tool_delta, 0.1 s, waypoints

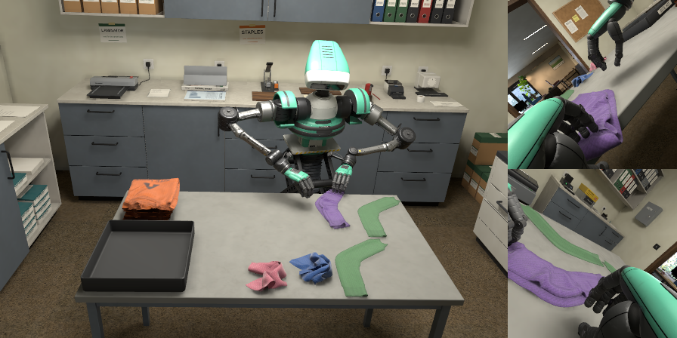R 269 957 1720, 31 93 -21, 78 -38 -50, 21, tips 15 29 124, 21 65 125, 4 65 125, -13 65 122, -28 68 110. L 434 1003 1851, -20 88 -43, 37 47 80, 40, tips 15 -19 124, 21 -75 125, 4 -75 125, -13 -75 122, -28 -77 110. Base. Camera 1012, 1 44 90, 100 -3 0

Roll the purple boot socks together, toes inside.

R499500500500500500501t500501500i500501499m500501501r500500500l500501500 L500501502512500500497t501496499i500502500m501501500r500504500l500504500 B501500500
